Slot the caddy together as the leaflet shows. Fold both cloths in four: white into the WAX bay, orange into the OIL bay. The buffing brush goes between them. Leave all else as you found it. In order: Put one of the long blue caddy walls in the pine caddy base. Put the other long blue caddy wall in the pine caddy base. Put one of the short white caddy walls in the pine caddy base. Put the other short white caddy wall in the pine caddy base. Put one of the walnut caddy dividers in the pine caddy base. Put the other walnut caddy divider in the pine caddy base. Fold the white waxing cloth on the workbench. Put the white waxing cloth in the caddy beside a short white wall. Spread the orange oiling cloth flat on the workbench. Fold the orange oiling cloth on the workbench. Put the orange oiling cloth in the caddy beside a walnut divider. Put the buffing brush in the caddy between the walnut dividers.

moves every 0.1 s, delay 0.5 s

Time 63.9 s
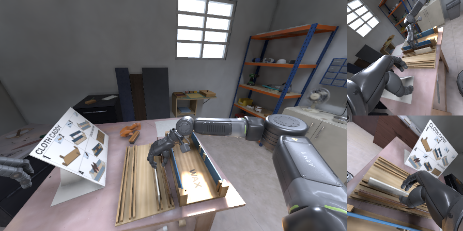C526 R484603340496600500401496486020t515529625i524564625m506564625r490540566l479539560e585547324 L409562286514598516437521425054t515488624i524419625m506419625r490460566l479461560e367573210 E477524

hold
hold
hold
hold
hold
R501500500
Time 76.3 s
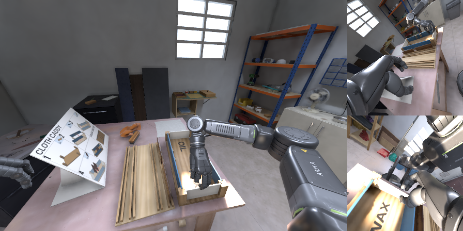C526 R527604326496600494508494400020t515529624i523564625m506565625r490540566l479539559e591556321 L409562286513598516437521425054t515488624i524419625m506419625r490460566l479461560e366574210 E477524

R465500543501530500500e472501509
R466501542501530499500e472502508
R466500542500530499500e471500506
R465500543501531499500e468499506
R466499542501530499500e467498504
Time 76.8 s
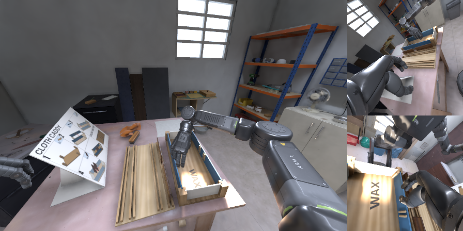C526 R510603348495600495458493410020t515529624i523564625m506565625r490540566l479539559e578555327 L409563286514598516437521425054t515488624i524419625m506419625r490460566l479461560e366573210 E477524

R467500540501528499500e463499503
R474503533501523499500
R483509521501515500500
R493511510501508500500
R499506504
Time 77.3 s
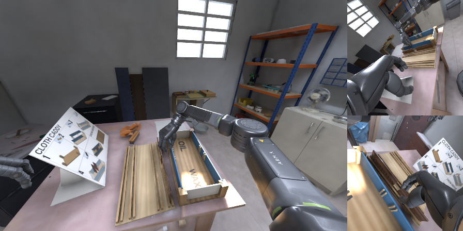C526 R492603370495600497418494444020t515529624i523564625m506565625r490540566l479539559e563554331 L409562286514598516437521425054t515488624i524419625m506419625r490460566l479461560e367573210 E477524

hold
hold
hold
R501506499
R501513499t501501500
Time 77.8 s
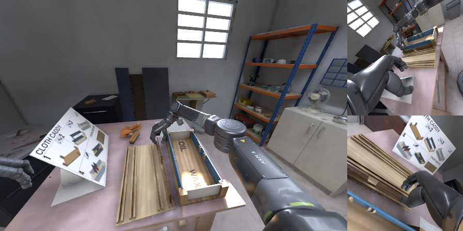C526 R481606384496600498403495474020t515529624i523564625m506565625r490540566l479539559e549556332 L409563286514598516437521425054t515488624i524419625m506419625r490460566l479461560e367573210 E477524

R501519499i501499500m500499500
R501521500t500501500
R501519500
R501515499
R501507499
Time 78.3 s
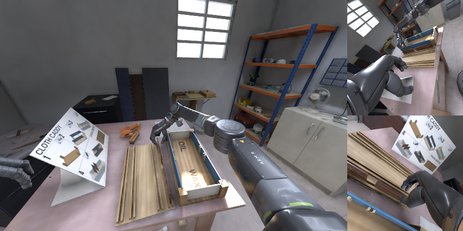C526 R480607385496600499403495475020t515529624i523564625m506565625r490540566l479539559e549557332 L409563286514598516437521425054t515488624i524419625m506419625r490460566l479461560e367573210 E477524

R501502499
hold
R501499499t500503500i500498500m500497500
Rt500505500i500495500m500495500
Rt500505500m500495500
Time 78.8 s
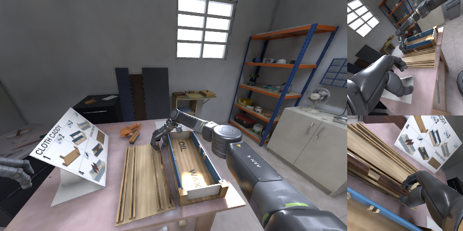C526 R480617385496600499403496475018t515530624i524563625m506564625r490540566l479539559e548562332 L409563286514598516437521425054t515488624i524419625m506419625r490460566l479461560e367573210 E477524

Rt500505500i499495500m500495500
Rt500505500i499495500m500495500
Rt500505500i500495500m500495500
Rt500500499i500495500
Rt500505498i500498499m500498498r500500499
Rt501512496i499496498m500496497r500500498l500500498
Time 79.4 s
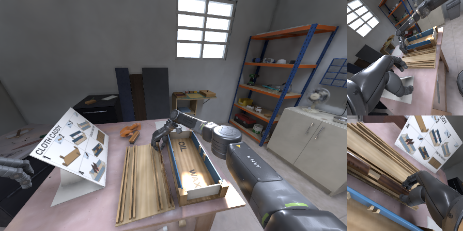C526 R480618385496600499403496475010t515535624i524559625m506559626r490540566l479539559e548563332 L409563286514598516437521425054t515488624i524419625m506419625r490460566l479461560e367573210 E477524

Rt502518494i498495497m500494497r500500497
Ri498493497m500493497r500500497l500500497
Rr500500497
Rm499492496r500500497l501501498
Rr500500497l501501498
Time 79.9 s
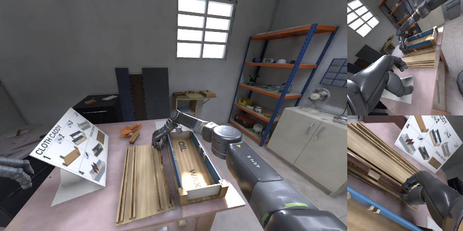C526 R480618385496600499403496475003t515536625i524554626m506555626r490540566l479539559e548563332 L409563286514598516437521425054t515488624i524419625m506419625r490460566l479461560e367573210 E477524

Rr500500497l500501498
hold
R501494499r500501497l500500498
R501484499
R501471500l500501498
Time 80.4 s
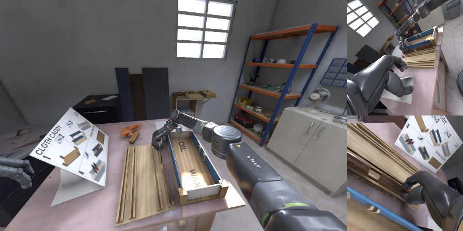C526 R480618385496600499403496475001t515539624i524555625m507555625r490540562l479540556e548563332 L409563286514598516437521425054t515488624i524419625m506419625r490460566l479461560e367573210 E477524

R501460500e501478500
R504456499500503500500r499501499l500501499e510475499
R509458497500509500500e522475500
R517470497500518500500e540480497
R525484497500527500500i498492497r500502499e553484493
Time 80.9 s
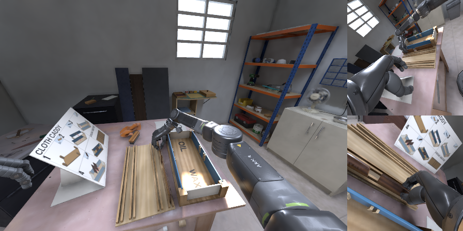C526 R480615385496600499403495475001t515539624i524555625m506555625r491540558l479541553e548561332 L409563286514598516437521425054t515488624i524419625m506419625r490460566l479461560e367573209 E477524

R531497496500532501500e559488488
R531498495500535502500e555485485
R531499495500535501500e546481482
R529499495500535501500
R530499495500535501500
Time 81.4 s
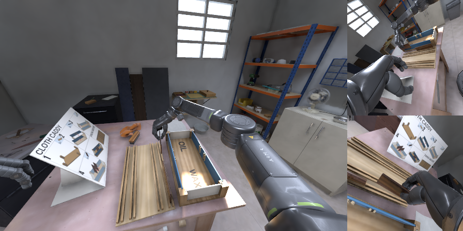C526 R483597384496600500401496487001t515539624i524555625m506555625r490541556l478542551e558550331 L409563286514598516437521425054t515488624i524419625m506419625r490460566l479461560e367573210 E477524

R530498495500535501500
R531498495499535500500
R530499495499536500500
R530499496500536500500e514498491
R528499496500534500500
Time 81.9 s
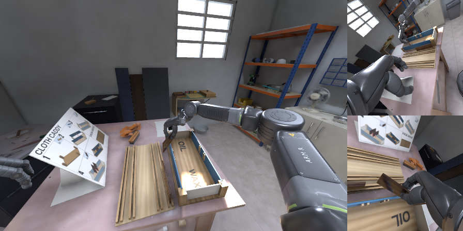C526 R498596383496600503411495545001t515539624i523555625m506555625r490543556l478542551e582542324 L409562286514598516437521425054t515488624i524419625m506419625r490460566l479461560e366573210 E477524

R524501497500528500500
R516505498500519500500
R509507499500511500500
hold
hold
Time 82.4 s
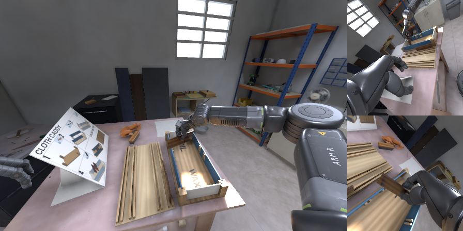C526 R513596381497600505453494588001t515539624i523555625m506555625r490543556l478542551e593536317 L409562286514598516437521425054t515488624i524419625m506419625r490460566l479461560e366573210 E477524

hold
hold
hold
hold
R500499499
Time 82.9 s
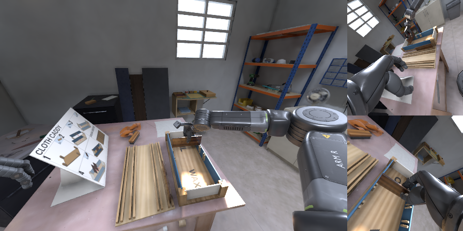C526 R521598380499600506482494598001t515539624i523555625m506555625r490543556l478542551e595537316 L409563286514598516437521425054t515488624i524419625m506419625r490460566l479461560e366574210 E477524

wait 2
R501503498500499499500
R501506498500497499500
R501508498
R501508499
R501508499
R501507499
R501505499
hold
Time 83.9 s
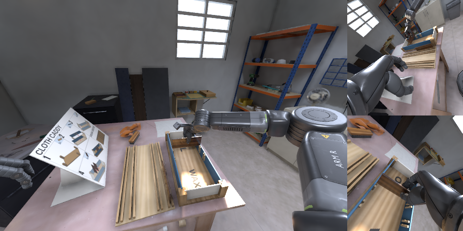C526 R521600379500600505480495598001t515539624i523555625m506555625r490543556l478542551e595537316 L409563286514598516437521425054t515488624i524419625m506419625r490460566l479461560e366574210 E477524

hold
R500502500
hold
R500501500499500501500t503523490i498488495m499490495r500500501
Rt504529486i497485493m499487493
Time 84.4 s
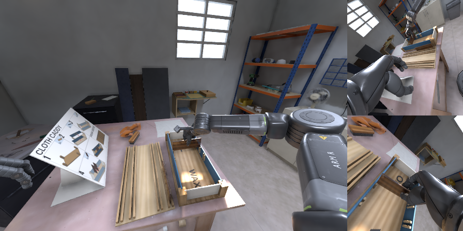C526 R521603379499600506479494598001t515539624i523555625m506555625r490543556l478542551e595539316 L409563287514598516437521425054t515488624i524419625m506419625r490460566l479461560e366574210 E477524

R499501500498499502500
R499501500498499503500m500486493r500500499
R499502499
R499504499
R499505499
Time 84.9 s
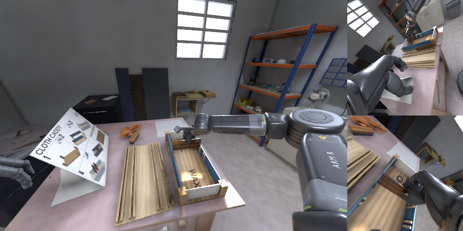C526 R521603380499600505479495598001t515539624i523555625m506555625r490543556l478542551e595539316 L409563286514598516437521425054t515488624i524419625m506419625r490460566l479461560e366574210 E477524

hold
hold
hold
R497507498501500498500
R496514498502500497500
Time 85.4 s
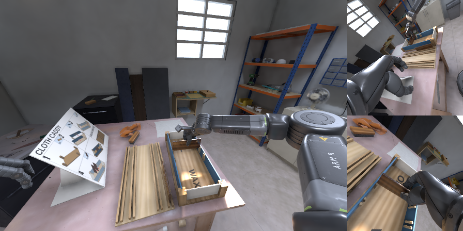C526 R521604380496600503479496598000t515540624i523555625m508554625r490543556l478542551e596540316 L409563286513598516437521425054t515488624i524419625m506419625r490460566l479461560e366574210 E477524

R496521498502499496500
R497524498
R497526499
R498526499500500500500t506529486m496486492
R498522499
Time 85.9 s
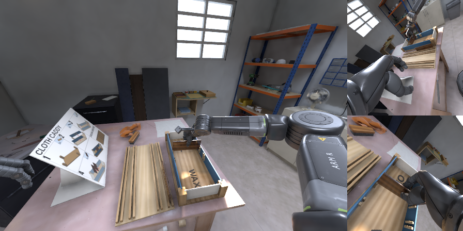C526 R521606380498600505479495598000t514539624i523554625m509554625r490543556l478542551e595540316 L409563287513598516437521425054t515488624i524419625m506419625r490460566l479461560e366574210 E477524

R499516499
R499509499m505489495
hold
hold
Rm499486492
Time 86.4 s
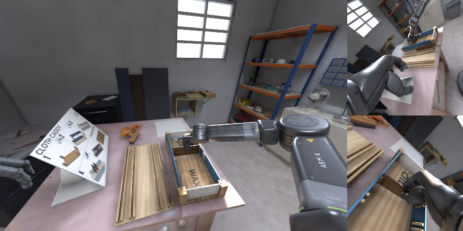C526 R520616380500600507479494597000t514539624i523554625m502554625r490543556l478542551e593544319 L409563287513598516437521425054t515488624i524419625m506419625r490460566l479461560e366574210 E477524

hold
R500500501500500500500
hold
hold
hold
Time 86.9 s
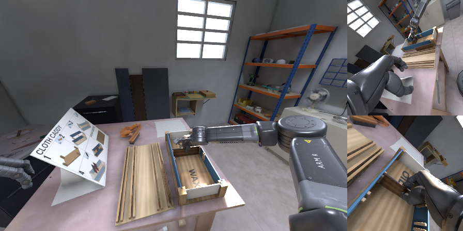C526 R520618380500600507479493597000t514540624i523555625m507555625r490543556l478542551e593545320 L409563287513598516437521425054t515488624i524419625m506419625r490460566l479461560e366574210 E477524

hold
R500499500
hold
hold
hold
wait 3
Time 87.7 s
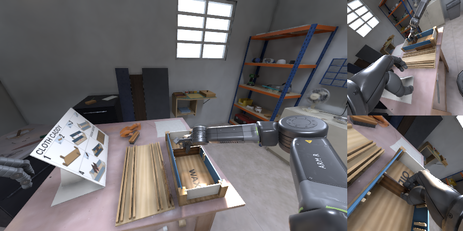C526 R521617380500600507479493597000t514540624i523555625m504554625r490543556l478542551e593545319 L409563286514598516437521425054t515488624i524419625m506419625r490460566l479461560e366574210 E477524

Rt505528487m501487493
Rt504526488i498487494
Rt502512496i499494498m500494498
Rt500499500i499500500m499500500
Ri500501500m499501500
Rt500499500i500502500m499502500
Rt500499500i500502500m499502500
Rt500497500i500504500m499504500
Rt501496500m501504500r500500503l501498502
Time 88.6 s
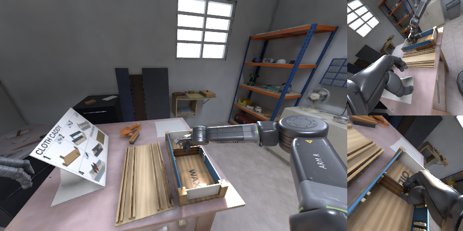C526 R520617380500600507479493597001t514539624i523555625m505555626r490543556l478542551e593545319 L409563286514598516437521425054t515488624i524419625m506419625r490460566l479461560e366574210 E477524

Ri501503500r500499504l501497503
Rm502502499r500498507l500498505
Rr500499504
R500496499t500497500i500503500m501504500r499500504l500499503
R499492498499499499500i500503500r500500502l500500502
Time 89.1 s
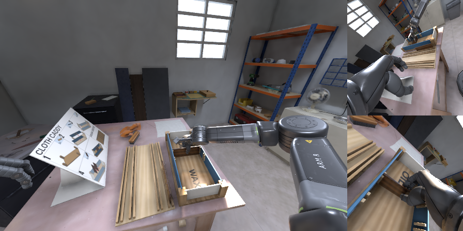C526 R520617380500600507479493597009t514535624i523559625m504559626r490543556l478542551e593545319 L409563286514598516437521425054t515488624i524419625m506419625r490460566l479461560e366574210 E477524

R498479497499498499500r500500502
R496466495500496500500r500500502l501500502
R491468486500486501500
R485482475499474500500r500499501e513494490
R481494468499466500500e512497491
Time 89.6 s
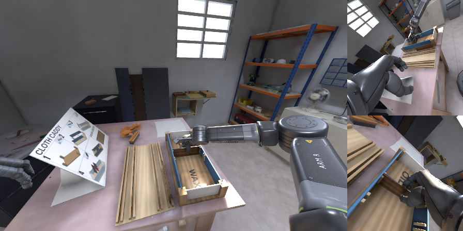C526 R520617379500600507479493597017t515531624i523562625m506563625r490541563l478539557e593545319 L409563286514598516437521425054t515488624i524419625m506419625r490460566l479461560e366574210 E477524

R479498466499464500500
R479499466499464500500
R479499465499463500500
R479500465499463500500
R479500466499463500500
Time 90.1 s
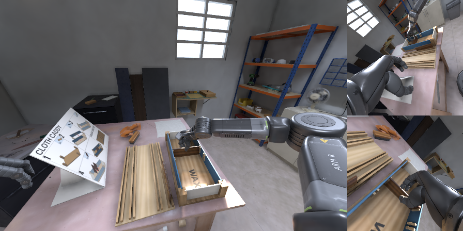C526 R515606372499600506454495589019t515530624i523564625m506565625r490541566l479538559e597542316 L409563286514598516437521425054t515488624i524419625m506419625r490460566l479461560e366574210 E477524

R478500466499463500500
R478500466499463500500e485504511
R479500467499465500500
R481499470499467500500
R486503477499475500500
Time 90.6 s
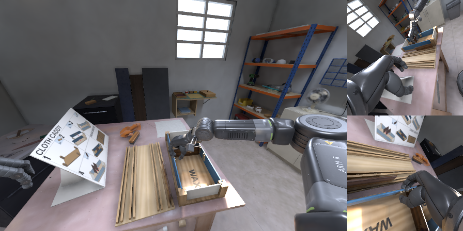C526 R504606355497600503410496544019t515530624i523564625m506565625r490540566l479538559e599542314 L409563287514598516437521425054t515488624i524419625m506419625r490460566l479461560e366574210 E477524

R492509486499484500500
R497509493499492500500
hold
R501501499
hold
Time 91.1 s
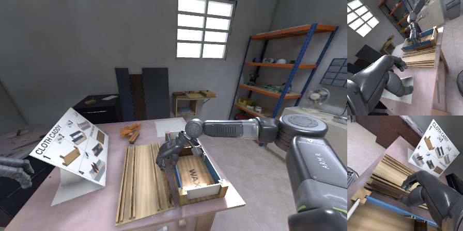C526 R494605339496600499401496485019t515530624i523564625m506565625r490540566l479538559e592545320 L409562286514598516437521425054t515488624i524419625m506419625r490460566l479461560e366573210 E477524

hold
hold
R501504499500501501500
R502510499i500501500m500499500
R502515499501500501500t500501500i500499500
R502517500
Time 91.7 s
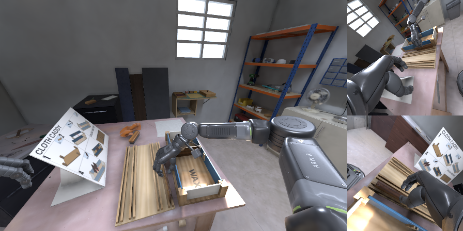C526 R492608336497600498403496474019t515530624i523564625m506565625r490540566l479538559e588547322 L409562286514598516437521425054t515488624i524419625m506419625r490460566l479461560e366573210 E477524

R501516500e499504501
R501513500e498502501
R500507499
hold
hold
Rt500502500i500498500m500497500
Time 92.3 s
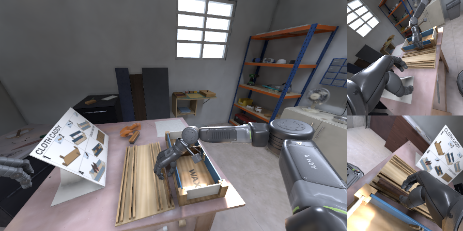C526 R493614336496600499403495475018t515530624i523563625m506564625r490540566l479538559e589550322 L409562286514598516437521425054t515488624i524419625m506419625r490460566l479461560e366573210 E477524

Rt500504500i500496500m500495500
R501499500t500504500i500496500m500495500
Rt500504500i500496500m500495500
Rt500504500i500496500m500495500
Rt500504500i500495500m500495500
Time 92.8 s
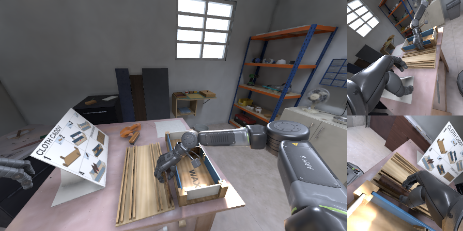C526 R493618336495600499403495475017t515531624i523563625m506563625r490540566l479538559e588551323 L409563287514598516437521425054t515488624i524419625m506419625r490460566l479461560e366574210 E477524

Rt500504500i500495500m500494500
Rt500499500i500495500m500499499
Rt500505498i500499499m500497498
Rt501512496i499497498m500495497r500500498l500501498
Rt502518494i498495498m500493497r500500497
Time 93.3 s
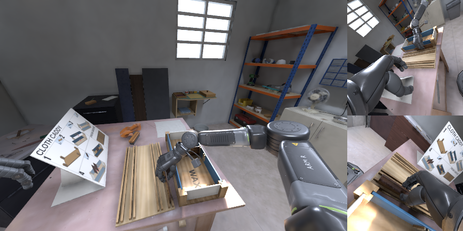C526 R493618336495600499403495475006t515536624i523557625m506556626r490540566l479538559e588551322 L409563287514598516437521425054t515488624i524419625m506419625r490460566l479461560e366574210 E477524

Rt502517494i498493497m499492496r500500497l501500497
Rr500500497l501500497
Rr500500497
Rr500500497l500500498
Rr500500497l500500498
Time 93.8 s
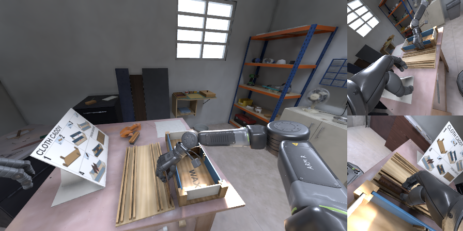C526 R493618336495600499403495475002t515537624i524554625m506554625r490540565l479539559e588551322 L409563287514598516437521425054t515488624i524419625m506419625r490460566l479461560e366574210 E477524

hold
Rr500501498l500501498
R501494500
R501484500
R500472499r499501499l500501499
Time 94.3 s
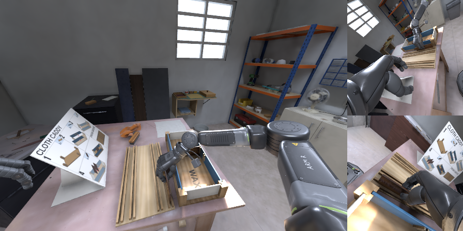C526 R493618336495600499403495475001t515538624i523554625m506554626r490540560l479539554e588551323 L409563287514598516437521425054t515488624i524419625m506419625r490460566l479461560e366574210 E477524

R500460499
R503456501500504500500e506482494
R507459505500509500500r500501499l500501499e510480491
R512470510500518500500
R518485515500527500500
R523495520500533501500
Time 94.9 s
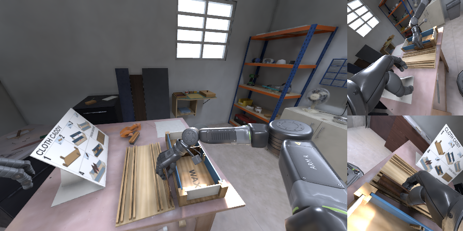C526 R493613336495600499403495475001t515538624i523554625m506554625r490541557l479540552e589550322 L409563287514598516437521425054t515488624i524419625m506419625r490460566l479461560e366574210 E477524

R525499521500535501500
R524500520500535500500
R523499520500535500500e513494487
R522499520500535500500
R522499520500535500500
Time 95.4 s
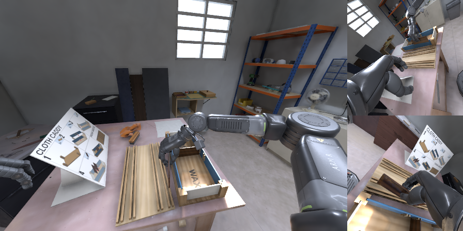C526 R497596340496600500400496498001t515538624i523554625m506554625r490542556l478542551e596542317 L409563287514598516437521425054t515488624i524419625m506419625r490460566l479461560e367574210 E477524

R523499521500536500500
R523499521500536500500
R522499520500534500500e496496502
R521500519500533500500e494494504
R518502516500528500500
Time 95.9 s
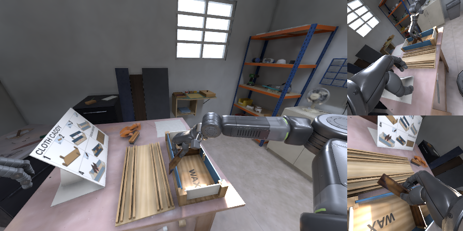C526 R509596351496600503417495555001t515538624i523554625m506554625r490542556l478542551e604540309 L409563286514598516437521425054t515488624i524419625m506419625r490460566l479461560e366574210 E477524

R512506511500520500500
R507508506500511500500
hold
hold
hold
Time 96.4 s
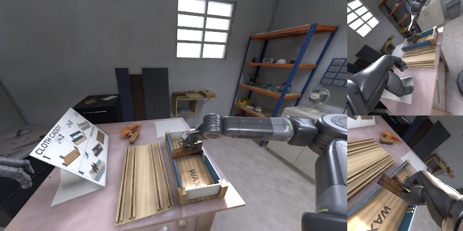C526 R519596360497600505458495591001t515538624i523554625m506554625r490542556l478542551e604539309 L409563286513598516437521425054t515488624i524419625m506419625r490460566l479461560e366573210 E477524

R499501499500498498500
R498504499500496497500
R498507499
R500508500
R500509500
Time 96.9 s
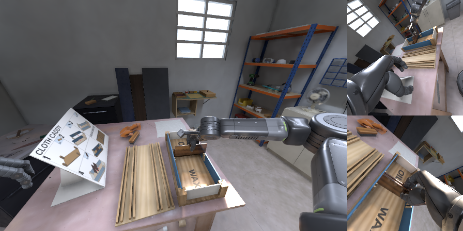C526 R524599364498600505482495598001t515538624i523554625m506554625r490542556l478542551e603539310 L409563286514598516437521425054t515488624i524419625m506419625r490460566l479461560e366574210 E477524

R501508499t501515494r500501499
R500505499
R500503499
hold
hold
